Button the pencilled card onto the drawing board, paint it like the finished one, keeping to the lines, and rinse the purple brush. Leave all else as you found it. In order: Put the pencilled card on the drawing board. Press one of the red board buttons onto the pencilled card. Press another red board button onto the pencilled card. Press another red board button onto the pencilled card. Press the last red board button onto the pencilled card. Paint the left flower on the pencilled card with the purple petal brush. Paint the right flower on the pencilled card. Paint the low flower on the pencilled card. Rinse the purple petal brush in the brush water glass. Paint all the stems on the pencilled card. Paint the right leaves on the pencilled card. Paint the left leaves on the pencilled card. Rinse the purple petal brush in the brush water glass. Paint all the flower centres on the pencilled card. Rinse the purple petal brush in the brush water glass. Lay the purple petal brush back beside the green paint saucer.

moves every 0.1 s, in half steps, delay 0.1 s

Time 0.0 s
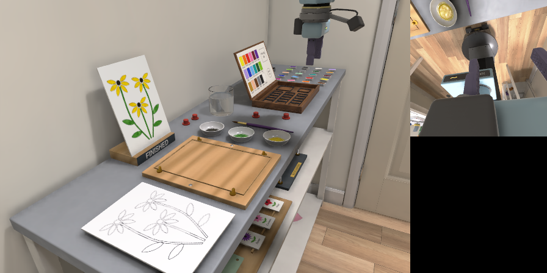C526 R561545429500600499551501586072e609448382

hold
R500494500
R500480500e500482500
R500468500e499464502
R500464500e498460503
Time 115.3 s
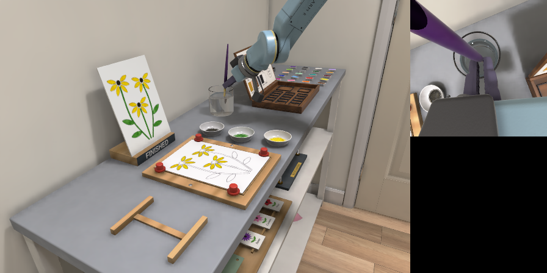C526 R511569474442564551566499576007e589474425

R462500497
R474500471
R502498463
R529500474
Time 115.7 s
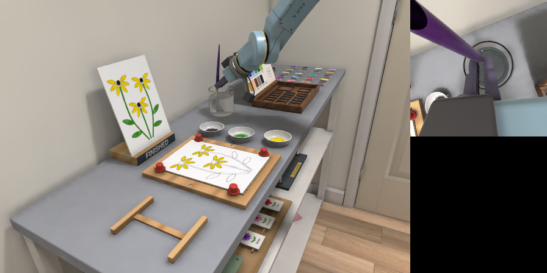C526 R506569471442564551566499576007e585475423

R537500502
R526500529
R498500537
R474500529
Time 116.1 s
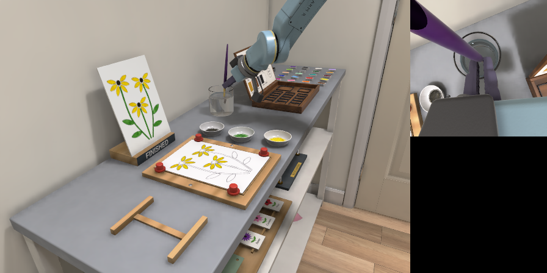C526 R510569475442564551565499576007e589475426

R478498500
R497496479
R506494480
R501498491
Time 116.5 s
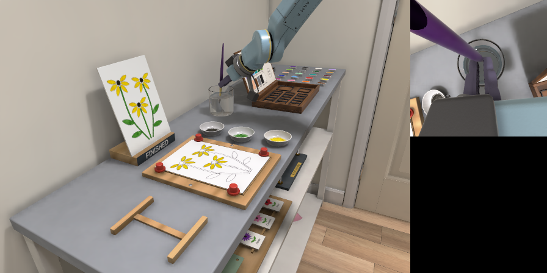C526 R508568473442563551565499576007e586475424

hold
hold
R501478498
R501454498
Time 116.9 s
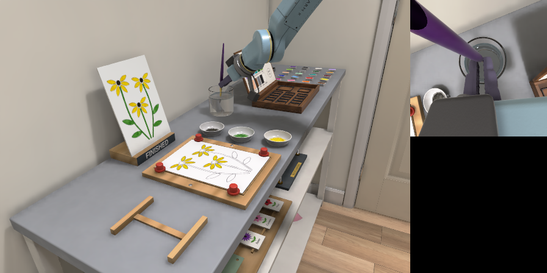C526 R508568473442564551565499576007e586474424

R504442498
R503444499
R501452498
R500460496498500499500
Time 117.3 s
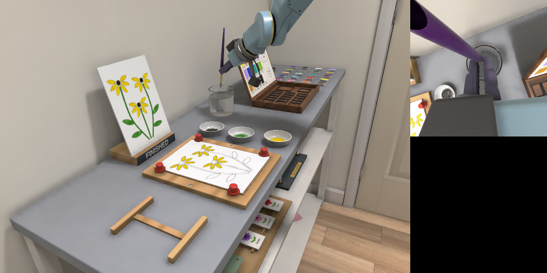C526 R509555473442563551565499576007e589466416

R500476481496500495500
R501490465493498488500
R500502452489496483500
R499506450487496480500
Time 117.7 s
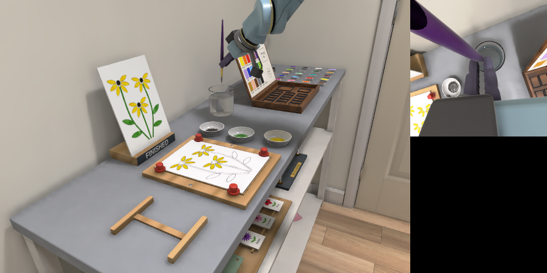C526 R509551467445569548565498576007e587462409

R499508447485496476500
R498506444485496476500
R502520430477492469500e451506428
R506538406468490458500e447516435
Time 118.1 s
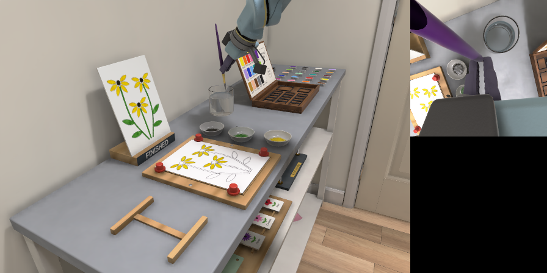C526 R509554453459585534560497580007e575461389

R505554396465490451500e444528450
R506568399465488451500e446540470
R506576418470490462500e450546489
R502578442479492474500
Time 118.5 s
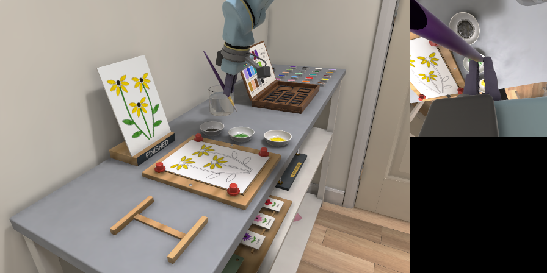C526 R511565434486598513553497585007e566465382

R501568469487496487500
R499552490
R497532501498500499500
R495516504
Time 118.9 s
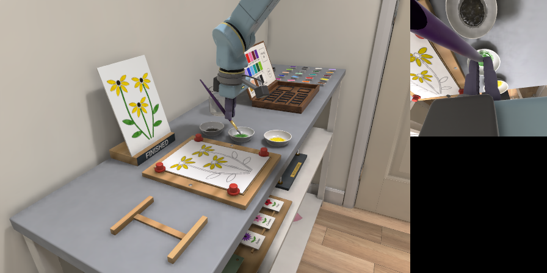C526 R511578428495600504551499586007e558474384

R495504504
R496492502
R496474495
R500458486
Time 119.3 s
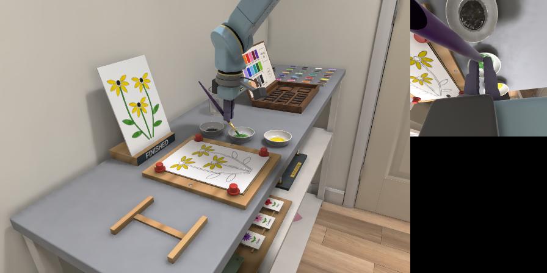C526 R510577429495600504551499586007e558474383

R502460456
R502470423
R498484396
R496494388
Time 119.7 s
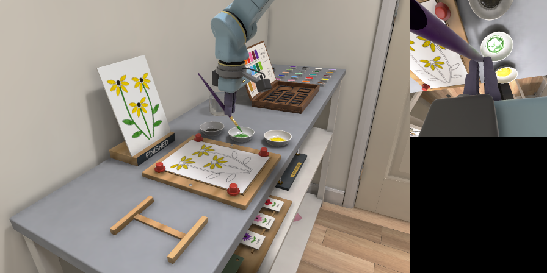C526 R510570414494600505551499586007e562467373

R497502384
R495506382e506490425
R495512394e502496430
R495516416
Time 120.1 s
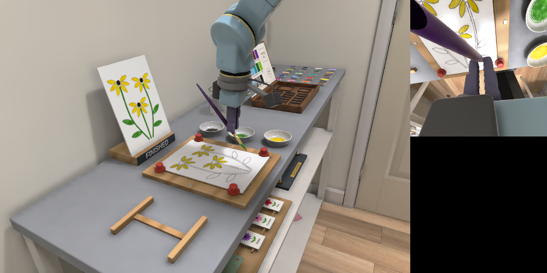C526 R510571392495600505551499586007e564464361

R498516444
R498512466
R499508483
hold
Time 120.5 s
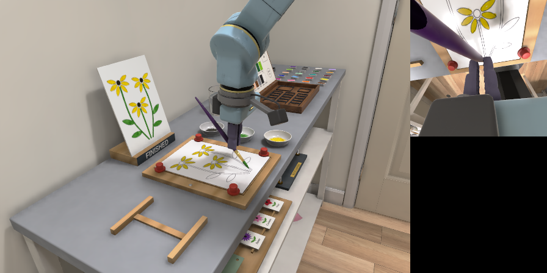C526 R510574381495600505551499586007e563465352

hold
hold
hold
R502502501
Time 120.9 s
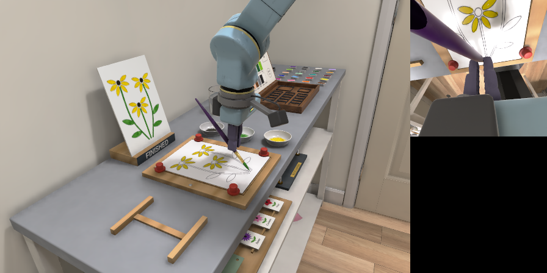C526 R510574381495600505551499586007e563465352

R503506499
R500508500
R497506501
R494506501
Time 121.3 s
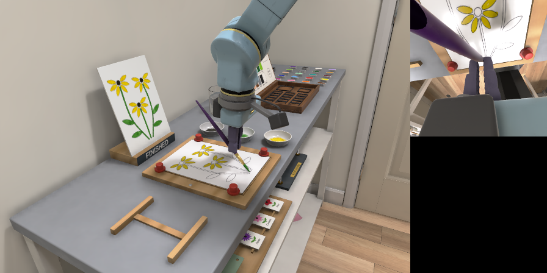C526 R510575381495600505551499586007e563466352

R492506502
R486504503
R482504502
R480504501
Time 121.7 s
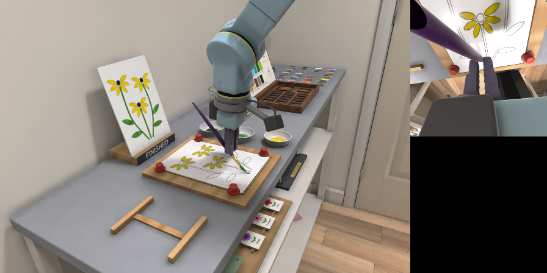C526 R507576381495600505551499586007e561467353

R481502500
R478500500
R477500502
R476500504
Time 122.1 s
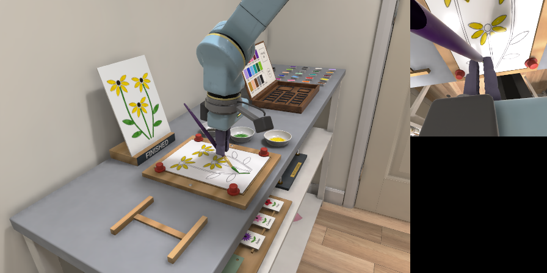C526 R503577381495600505551499586007e559470353

R476500501
R476500501
R476500504
R475500505
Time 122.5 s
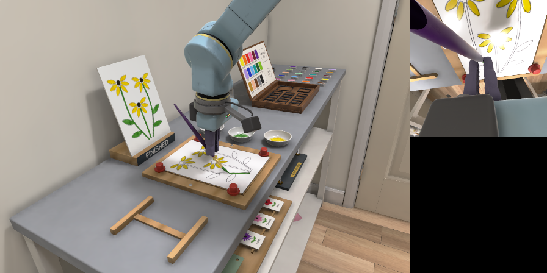C526 R498577381495600505551499586007e557472353

R476500504
R475500505
R478502507
R477502509
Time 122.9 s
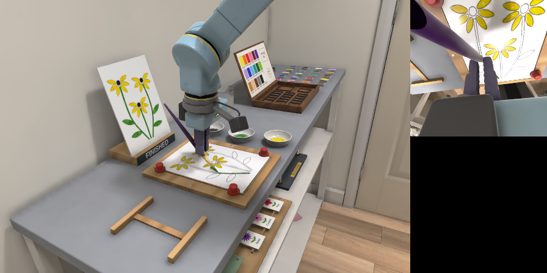C526 R492577382495600505551499586007e554476353

R477500509
R478500512
R480500513
R480500513
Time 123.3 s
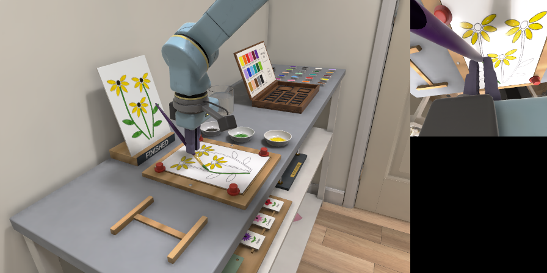C526 R488577385495600504551499586007e552479355

R480500513
R480500513
R480500513
R480500513
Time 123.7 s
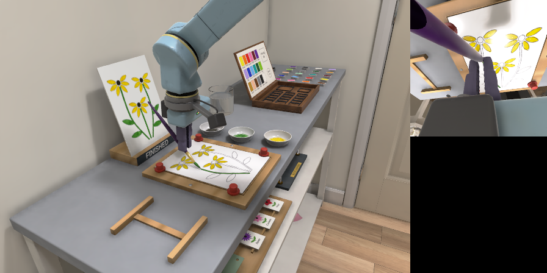C526 R483577387495600504551499586007e549482357

R480500513
R481500514
R480500516
R480500513
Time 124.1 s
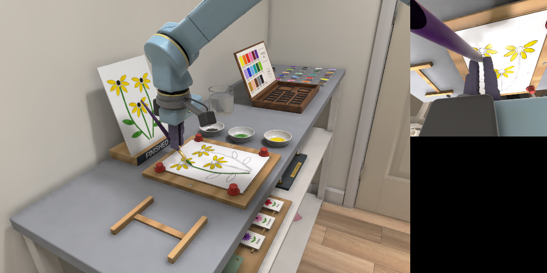C526 R478577391495600504551499586007e546487360

R480500513
R486500510
R491500506
R497492501
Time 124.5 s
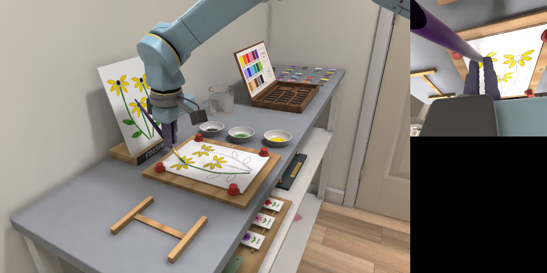C526 R475577393495600504551499586007e545490362

R504486498
hold
R501496498
hold
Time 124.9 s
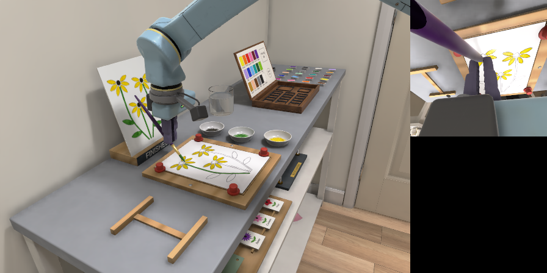C526 R475575393495600504551499586007e546488362

hold
R509494508
R522486521
R544480543
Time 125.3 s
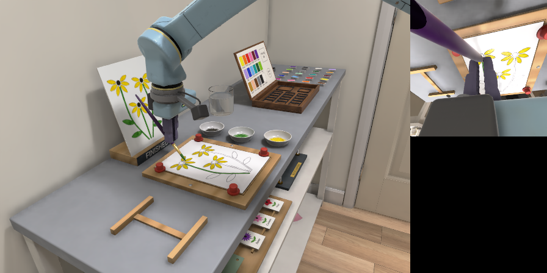C526 R478574395495600505551499586007e547486363

R562480559e529456521
R576484573
R585490582
R589498587
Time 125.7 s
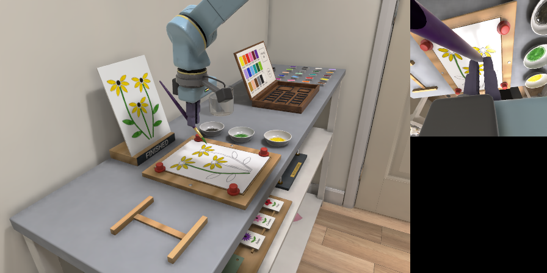C526 R490570407494600504551499586007e552479367

R585504582
R575512572
R563522560
R538534537
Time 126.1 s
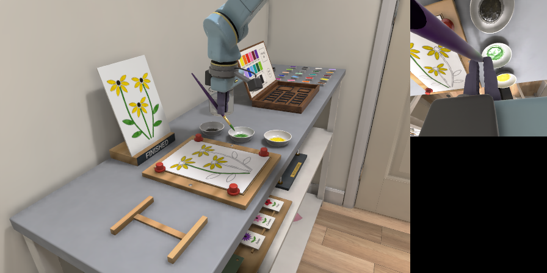C526 R509573426494600504551499586007e560472381

R515538517
R500532507
R497518505
R495504504
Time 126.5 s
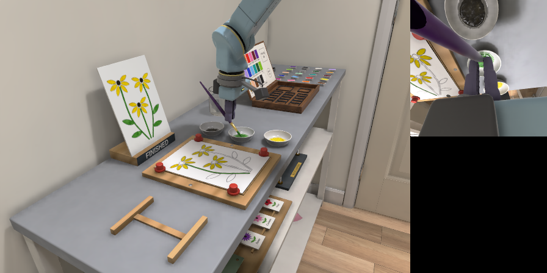C526 R511579429495600504551499586007e558475384

R494494501
R495474497
R498458484
R502458453
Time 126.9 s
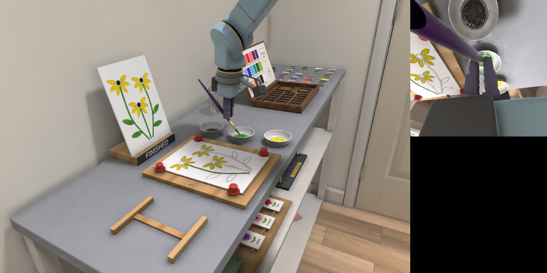C526 R510576428495600504551499586007e559474384

R503470421e513466439
R502484394
R499494385
R498504382
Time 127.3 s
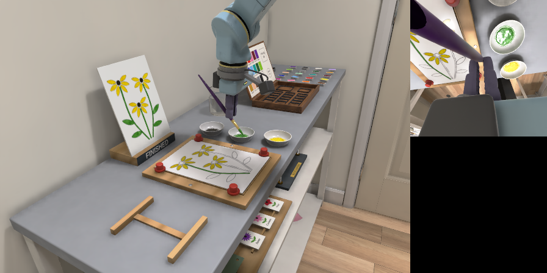C526 R511570407494600505551499586007e563466368

R497508384
R499512399
R499514421
R498514451
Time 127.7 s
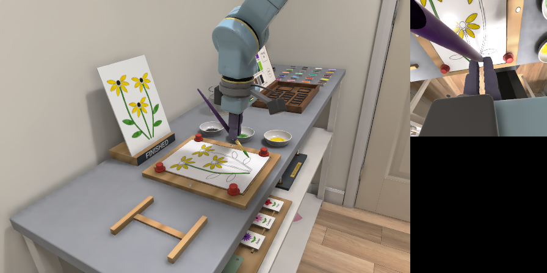C526 R511572387495600505551499586007e564464357

R499512473
R500508488
hold
R500500500
